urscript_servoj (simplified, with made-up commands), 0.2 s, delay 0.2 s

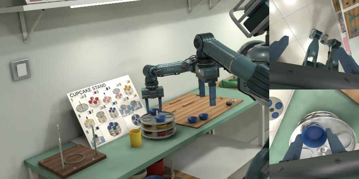R joints 81 29 -78 72 -100 95 -57, 563 -180 113, -1 -1 -100, -99 -15 1, 53. L joints 126 68 -93 126 -61 106 -104, 311 268 302, 0 0 -100, 26 -97 0, 110. Torso joints 385. Base. Camera 366 1520 689, 16 -95 -26, -98 -14 -10
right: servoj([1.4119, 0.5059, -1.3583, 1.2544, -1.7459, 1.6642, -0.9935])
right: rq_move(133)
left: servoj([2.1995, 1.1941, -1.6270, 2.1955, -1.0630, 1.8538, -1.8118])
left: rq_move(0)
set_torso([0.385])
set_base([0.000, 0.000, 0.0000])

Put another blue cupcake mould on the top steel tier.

right: servoj([1.4105, 0.5062, -1.3590, 1.2552, -1.7471, 1.6624, -0.9934])
right: rq_move(98)
set_base([0.000, 0.000, -0.0001])
